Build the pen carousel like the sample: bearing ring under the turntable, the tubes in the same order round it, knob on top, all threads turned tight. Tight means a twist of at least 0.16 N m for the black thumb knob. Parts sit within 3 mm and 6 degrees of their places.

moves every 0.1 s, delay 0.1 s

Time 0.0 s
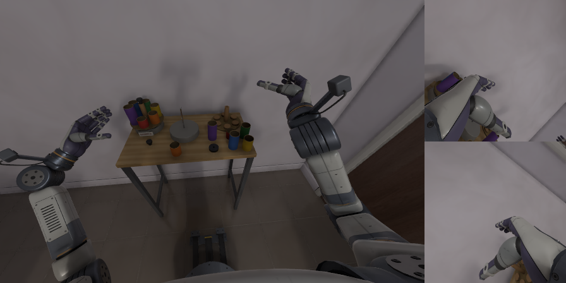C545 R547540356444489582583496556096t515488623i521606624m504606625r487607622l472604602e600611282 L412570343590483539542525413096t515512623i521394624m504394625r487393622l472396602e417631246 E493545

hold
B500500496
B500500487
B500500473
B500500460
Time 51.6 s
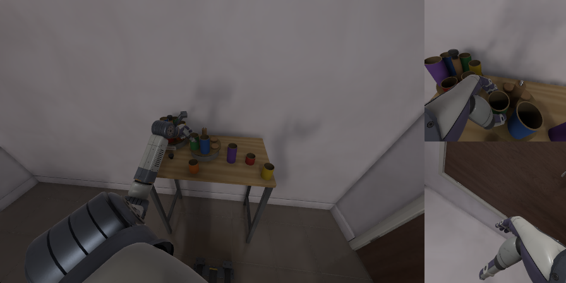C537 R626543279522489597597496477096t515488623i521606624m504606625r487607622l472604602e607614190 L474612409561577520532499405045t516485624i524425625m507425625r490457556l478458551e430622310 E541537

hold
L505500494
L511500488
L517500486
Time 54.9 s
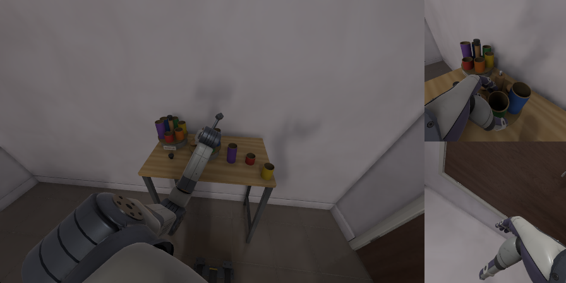C537 R626543279522489597597496477096t515488623i521606624m504606625r487607622l472604602e607614190 L497612403538576552581500441068t515495625i524412626m507412625r490459564l478461557e462629310 E541537

L502483500
L509474496500502500500r500500501
L519471490500505501500l500499501
L531480484500508501500
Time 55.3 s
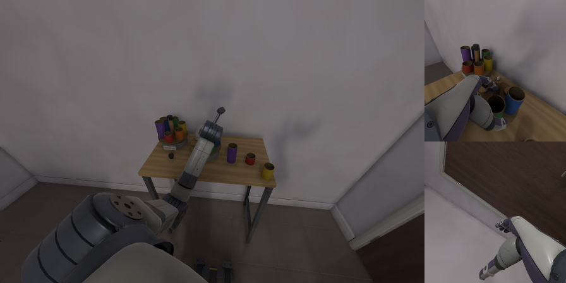C537 R626543279522489597597496477096t515488623i521606624m504606625r487607622l472604602e607614190 L500604402539576552580500440068t515495625i524412626m507412625r490460566l479462559e463626314 E541537

L539492480500511500500e514499500
L544501478499512500500e513502495
L544506478500512500500e513503492
L544508478500512500500e513504490
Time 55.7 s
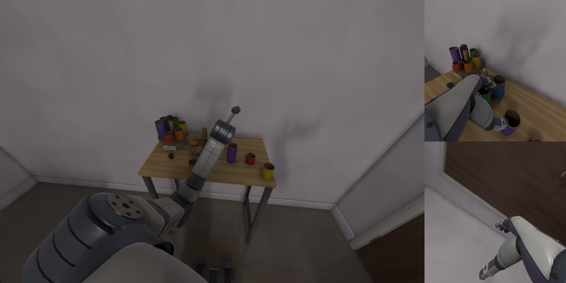C537 R626543279522489597597496477096t515488623i521606624m504606625r487607622l472604602e607614190 L517601393546577545570500428068t516495625i524412626m507412625r490460566l479461560e470625315 E541537

L545509477500513500500e514504490
L545508477499512500500e512502493
L545508477499512500500e505498501
L544508478500512500500e504498503
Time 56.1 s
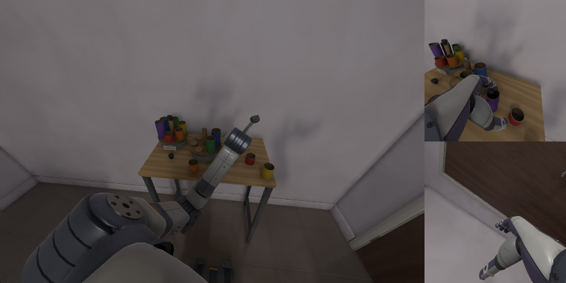C537 R626543279522489597597496477096t515488623i521606624m504606625r487607622l472604602e607614190 L537604383553577535555500417068t516495625i524412626m507412625r490460566l479461560e476627312 E541537

L544509478500512500500e504497505
L544511478500512500500e505496505
L541514479500512500500e506498501
L534521483499510500500e499499502
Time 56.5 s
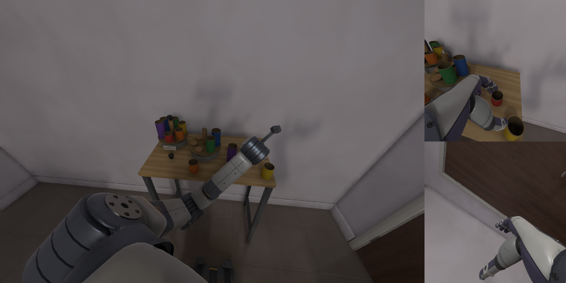C537 R626543279522489597597496477096t515488623i521606624m504606625r487607622l472604602e607614190 L556609373558577526540501408068t516495625i524412626m507412625r490460566l479461560e478625313 E541537

L526527487499508500500e494500501
L513526494e492503498
L504520498
L500511500
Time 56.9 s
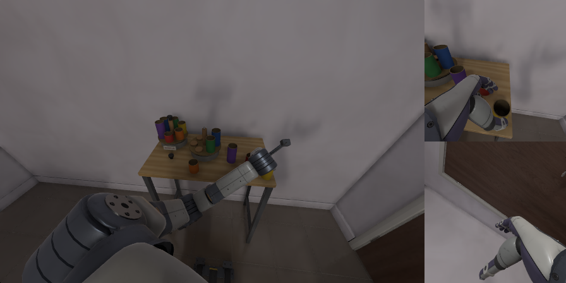C537 R626543279522489597597496477096t515488623i521606624m504606625r487607622l472604602e607614190 L566619368560578520531500405068t516495625i524412626m507412625r490460566l479461560e477625313 E541537

hold
hold
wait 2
L503504501
L507509502
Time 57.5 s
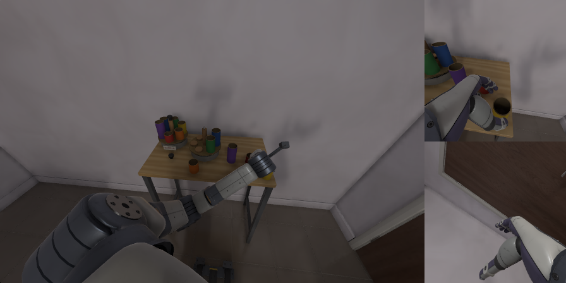C537 R626543279522489597597496477096t515488623i521606624m504606625r487607622l472604602e607614190 L565621368560578520531500405068t516495625i524412626m507412625r490460566l479461560e476626312 E541537

L509516503
L508521503
L505519502
L502513500
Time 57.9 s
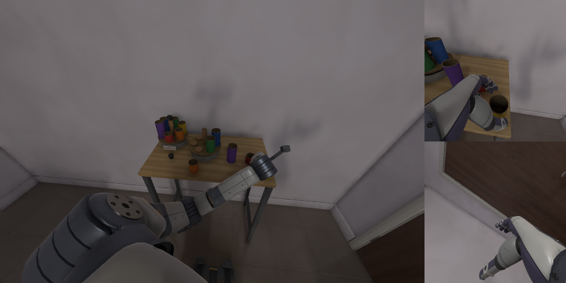C537 R626543279522489597597496477096t515488623i521606624m504606625r487607622l472604602e607614190 L568626369560578520531500405068t516495625i524412626m507412625r490460566l479461560e477627311 E541537

L500507500
L499503500
hold
hold
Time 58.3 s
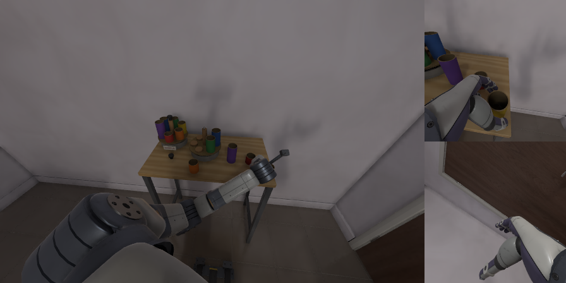C537 R626543279522489597597496477096t515488623i521606624m504606625r487607622l472604602e607614190 L569631369560578520531500405068t516495625i524412626m507412625r490460566l479461560e476628310 E541537

hold
Lt499495500i499504500m500505500
hold
Li500504500m500505500
Lt500496500i500504500m500505500
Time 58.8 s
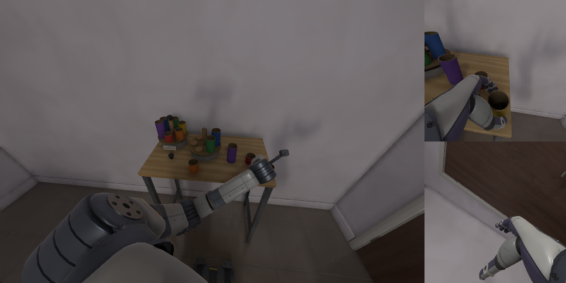C537 R626543279522489597597496477096t515488623i521606624m504606625r487607622l472604602e607614190 L569631369560578520531500405060t515491625i523415626m507416625r490460566l479461560e476628310 E541537

Lt500496500i500504500m500505500
Lt500496500i500505500m500505500
Lt500496500i500505500m500505500
Lt500496500i500505500m500505500
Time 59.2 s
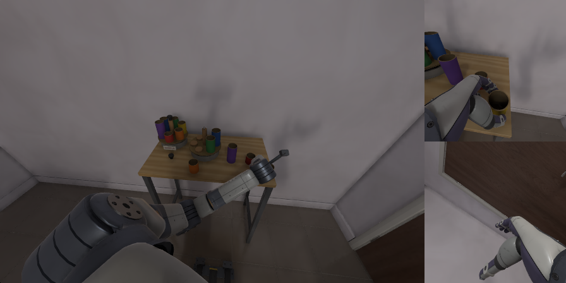C537 R626543279522489597597496477096t515488623i521606624m504606625r487607622l472604602e607614190 L569631369560578520531500405051t515487625i524421626m507422626r490460566l479461560e476628310 E541537

Lt500501500i500506500m500501500
Li500502500
Lt500494499i500502499m499503499l500500499
Lt501486498i500503499m499506498r500500497l500500497
Lt501483498i499506499m500508498l501500497
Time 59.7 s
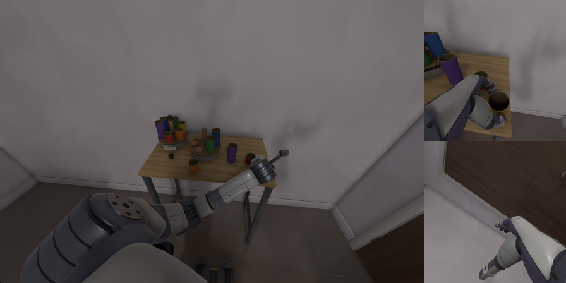C537 R626543279522489597597496477096t515488623i521606624m504606625r487607622l472604602e607614190 L569631369560578520531500405049t515488624i524424626m506424626r490460566l478461560e476628310 E541537

Lt501485498r500500497
L498496500t501485498i499508499m500509498r500500497l501499498
L495489501501499500500l501500498
L486482503501497500500r500500497l500500498e494497506
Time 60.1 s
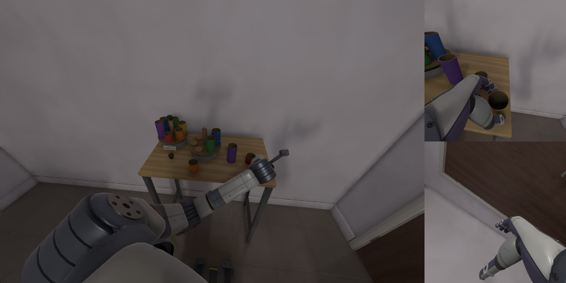C537 R626543279522489597597496477096t515488623i521606624m504606625r487607622l472604602e607614190 L569630369560578520531500405045t515485624i524425625m507425625r490460562l479460556e476628310 E541537

L472479504500495500500r500500497l500500498e487498507
L461477506499493500500e482500505
L455478507500492500500r500499498l500499498e480500504
L454478508500491500500e480499505
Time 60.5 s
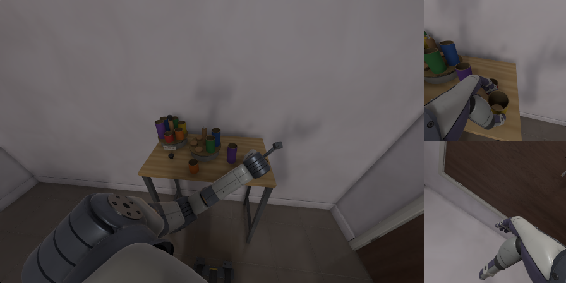C537 R626543279522489597597496477096t515488623i521606624m504606625r487607622l472604602e607614190 L560623371559577524537500407045t515485624i524425625m506425625r490460559l479460554e471627312 E541537

L454478507500491500500e480498505
L454477508500491500500r500499498l500499498e481497506
L454478508500491500500e482496506
L454478508500491500500e482496507
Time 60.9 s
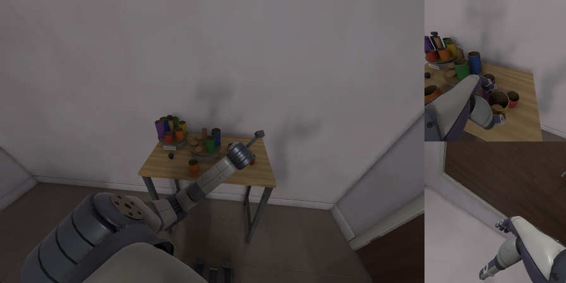C537 R626543279522489597597496477096t515488623i521606624m504606625r487607622l472604602e607614190 L537612375555577532550500413045t515485624i524425625m506425625r490459557l478459552e462627314 E541537

L454478508500491501500t500485498r499498499e483494507
L454478509500491501500e484493508
L455478512500490500500e484492509
L456477515500490500500e485490511
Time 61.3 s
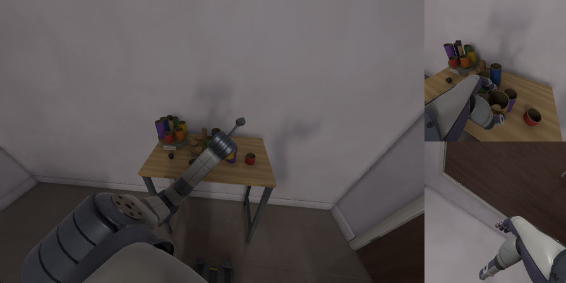C537 R626543279522489597597496477096t515488623i521606624m504606625r487607622l472604602e607614190 L517602379550577539561500421045t515485624i524425625m506425625r490457555l478458551e454624317 E541537

L459477518500491500500e487488512
L460478523500491500500e489487514
L462478528500491500500e491485515
L464480531500491500500e491484515
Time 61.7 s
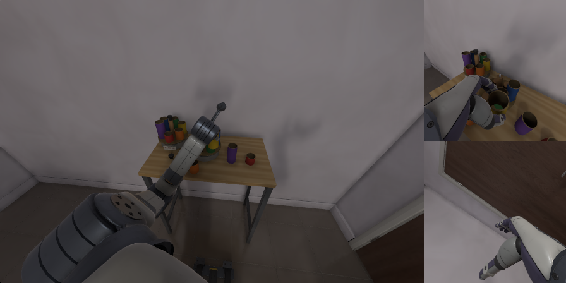C537 R626543279522489597597496477096t515488623i521606624m504606625r487607622l472604602e607614190 L498592387545577546572500430045t514485624i524425625m506425625r490457555l478458551e448620322 E541537

L465484533500491501500
L471500528500493501500
L481526518500495500500
L491543509
